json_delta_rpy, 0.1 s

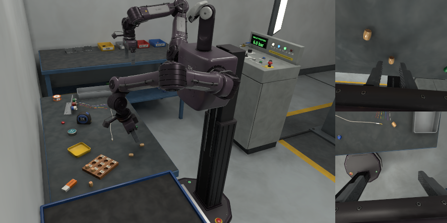R 283 -432 276, 0 0 -100, 0 -100 0, 110. L 421 60 63, -37 2 -93, -3 -100 -1, 34. Base. Camera 757 1051 775, -39 -78 -48, -90 43 5

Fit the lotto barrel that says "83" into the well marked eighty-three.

{"left": {"position": {"x": -1.0, "y": -0.5, "z": -0.5}}}
